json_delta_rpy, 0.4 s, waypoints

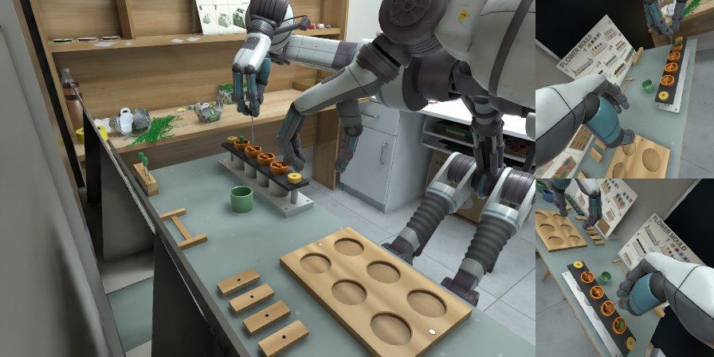R 553 -321 198, 1 -2 -100, 93 38 0, 0, tips 21 47 153, 33 65 154, 9 69 154. L 625 -27 176, 1 -1 -100, -64 77 -1, 49, tips 21 -23 153, 34 -93 154, 9 -93 154. Camera 1020 336 408, -55 -71 -45, -79 62 -2

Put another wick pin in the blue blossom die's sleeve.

{"right": {"position": {"x": 0.0, "y": -0.4, "z": -7.7}, "rotation": {"roll": 0.9, "pitch": -1.0, "yaw": 0.0}, "thumb": {"thumb_x": 0.2, "thumb_y": 6.6, "thumb_z": -2.1}, "index": {"index_x": -0.9, "index_y": -3.3, "index_z": -1.2}, "middle": {"middle_x": -0.3, "middle_y": -4.2, "middle_z": -1.9}}, "left": {"position": {"x": -0.3, "y": -0.3, "z": 0.0}, "thumb": {"thumb_x": 0.2, "thumb_y": 0.0, "thumb_z": 0.0}, "index": {"index_x": 0.0, "index_y": -0.1, "index_z": 0.0}, "middle": {"middle_x": 0.0, "middle_y": -0.1, "middle_z": 0.0}}}
